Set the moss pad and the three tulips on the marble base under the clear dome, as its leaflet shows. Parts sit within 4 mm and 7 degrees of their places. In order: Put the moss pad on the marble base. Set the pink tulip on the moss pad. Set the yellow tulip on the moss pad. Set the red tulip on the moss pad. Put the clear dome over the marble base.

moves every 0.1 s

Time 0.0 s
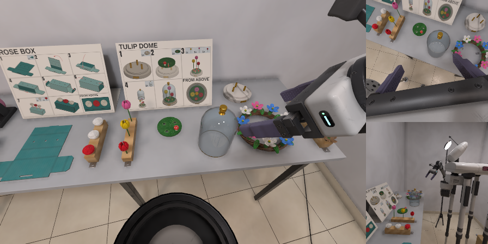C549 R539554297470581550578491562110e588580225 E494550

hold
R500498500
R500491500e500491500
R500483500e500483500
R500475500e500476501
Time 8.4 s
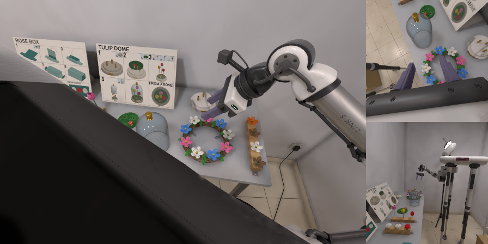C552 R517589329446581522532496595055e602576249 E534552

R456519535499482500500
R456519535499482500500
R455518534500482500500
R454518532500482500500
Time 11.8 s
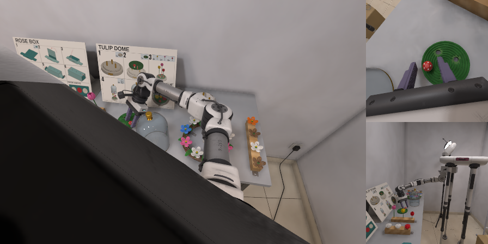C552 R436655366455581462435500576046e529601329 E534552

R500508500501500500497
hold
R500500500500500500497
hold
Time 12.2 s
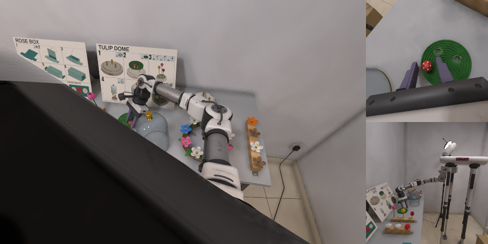C551 R436656366455581462435500576040e529602329 E534552

R500500500500500500497
hold
R500500500500500500497
hold
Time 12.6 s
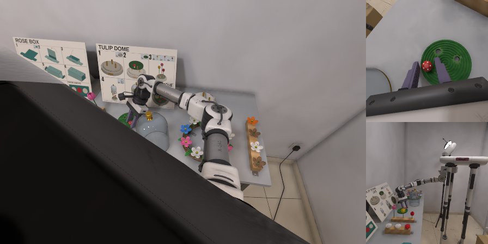C551 R436656366455581462436500576034e529602329 E534552

R500500500500500500497
hold
R500500500500500500497
hold
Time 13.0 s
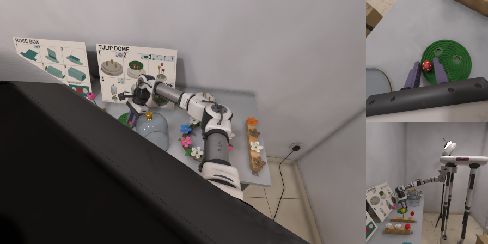C551 R436656366455581462436500576028e529602329 E534552

R500500500500500500497
hold
R500500500500500500497
hold
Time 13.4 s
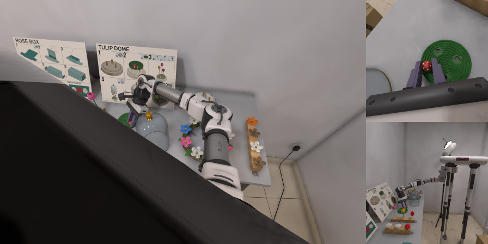C551 R436656366455581462436500576022e529602329 E534552

hold
R500500500500500500505
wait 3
R500500500500500500497
hold
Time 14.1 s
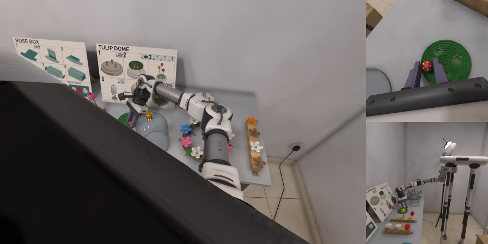C551 R436656366455581462436500576027e529602329 E534552

hold
R500500500500500500497
hold
hold
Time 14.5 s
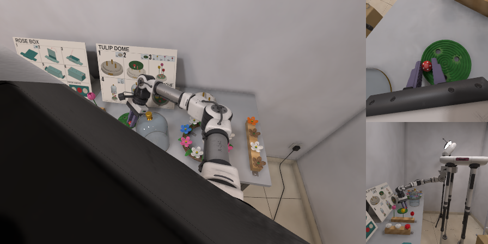C551 R436656366455581462436500576021e529602329 E534552

R500494500
R500488500
R500478501
R502471501500501500500
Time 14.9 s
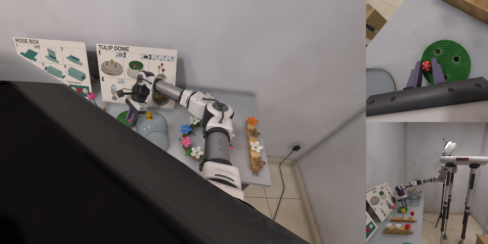C552 R436650366455581462436500576021e530600330 E534552

R506460501500502500500
R512455501500504500500
R522455502500506500500
R533461504500509501500
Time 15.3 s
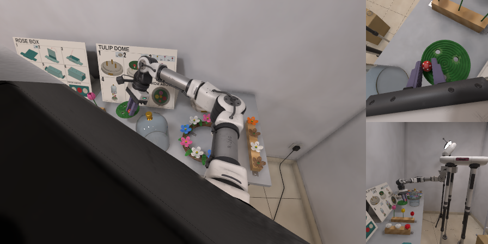C551 R443633367453581465441500581021e536592330 E534552

R544473505500512501500
R551485505500515500500
R554494505500516500500
R555497506500515500500
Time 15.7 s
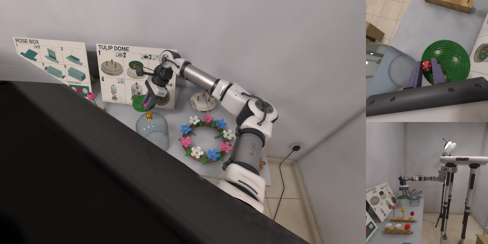C551 R463628369446581476459499591021e556589322 E534552

R555498506500515500500
R555498506500515500500
R555498505500515500500
R556498505500515500500
